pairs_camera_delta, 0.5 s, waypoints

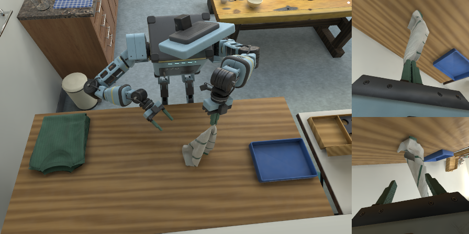R -54 37 1113, 69 72 5, 66 -65 37, 76. L 161 22 869, -5 76 65, 89 -26 37, 2. Base. Camera 1172, 1 -49 -87

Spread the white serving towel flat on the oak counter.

R: position x=-1 y=-2 z=+1 rotation rx=+5.5 ry=-4.2 rz=+4.3 grip=-3 | L: position x=+32 y=+27 z=+35 rotation rx=-1.2 ry=+14.2 rz=+13.3 grip=-2 | base forward=+0 left=+0 turn_left=+0.0
